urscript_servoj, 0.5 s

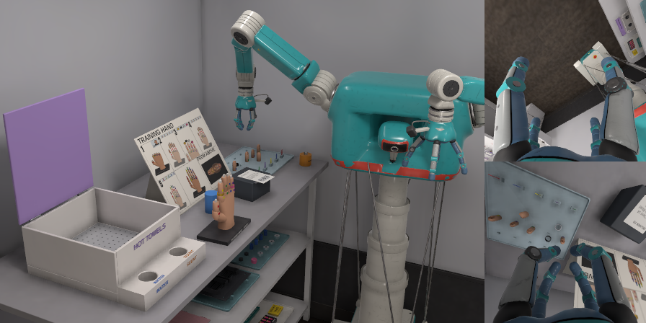R joints 152 78 75 120 61 45 46, -101 -594 195, 2 0 -100, 86 -51 2, 24, tips 0 -19 124, 19 0 123, 0 19 123, -19 0 124. L joints 102 46 -70 82 -73 102 -30, 489 147 350, 0 0 -100, 0 -100 0, 126, tips 0 73 123, 73 0 123, 0 -73 123, -73 0 123. Torso joints 458. Base. Camera 2021 205 921, -87 -33 -36, -36 93 0
servoj([2.6522, 1.3674, 1.3058, 2.0939, 1.0579, 0.7932, 0.8054]) # right
rq_move(206) # right
set_thumb([0.000, -0.019, 0.124]) # right
set_index([0.019, 0.000, 0.123]) # right
set_middle([0.000, 0.019, 0.123]) # right
set_ring([-0.019, 0.000, 0.124]) # right
servoj([1.7861, 0.8077, -1.2241, 1.4368, -1.2789, 1.7717, -0.5219]) # left
rq_move(0) # left
set_thumb([0.000, 0.073, 0.123]) # left
set_index([0.073, 0.000, 0.123]) # left
set_middle([0.000, -0.073, 0.123]) # left
set_ring([-0.073, 0.000, 0.123]) # left
set_torso([0.458])
set_base([0.000, 0.000, 0.0000])

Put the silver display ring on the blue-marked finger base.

servoj([2.6187, 1.6668, 1.4446, 1.9771, 1.3187, 0.6616, 0.5608]) # right
rq_move(205) # right
set_ring([-0.018, 0.000, 0.124]) # right
set_base([0.000, 0.000, 0.0003])
